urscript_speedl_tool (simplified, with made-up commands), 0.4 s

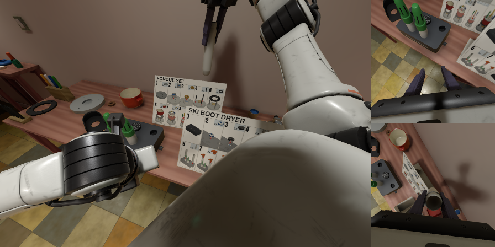R 102 128 630, -12 98 18, 83 0 56, 42. L -146 376 176, -16 91 39, 93 0 37, 54. Base. Head -42 45. Camera 548, 0 71 71, 100 0 0

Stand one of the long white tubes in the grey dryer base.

right: speedl(in_tool([-0.013, -0.233, -0.023, 0.01, 0.00, -0.07]), a=5)
right: rq_move(201)
left: speedl(in_tool([0.000, 0.000, 0.000, 0.00, 0.00, 0.00]), a=5)
left: rq_move(148)
set_base([0.000, 0.000, 0.000])
set_head([0.00, 0.00])
